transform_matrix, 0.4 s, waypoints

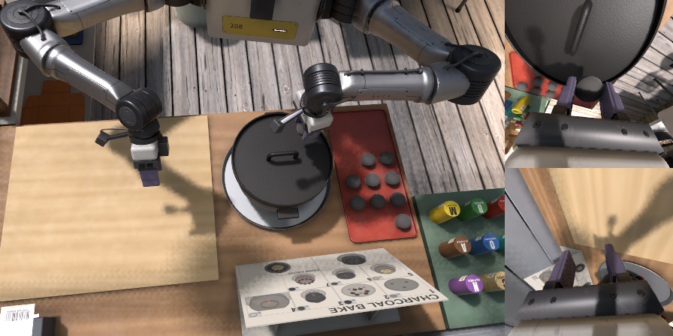R 546 -228 199, 52 9 -85, -83 -14 -53, 50. L 401 134 237, 0 0 -100, -91 -42 0, 41. Base. Camera 859 -19 1075, -37 3 -93, -7 100 6
right matrix: 0.168 -0.835 0.524 0.546 -0.986 -0.141 0.090 -0.228 -0.001 -0.532 -0.847 0.199; gripper: 0.050
left matrix: 0.415 -0.910 -0.003 0.401 -0.910 -0.415 0.004 0.134 -0.005 0.001 -1.000 0.237; gripper: 0.041
base: 0.000 0.000 0.000

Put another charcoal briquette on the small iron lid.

right matrix: 0.168 -0.835 0.525 0.546 -0.986 -0.141 0.090 -0.229 -0.001 -0.533 -0.846 0.199
left matrix: 0.488 -0.873 -0.001 0.409 -0.873 -0.488 -0.004 0.026 0.003 0.002 -1.000 0.225; gripper: 0.031
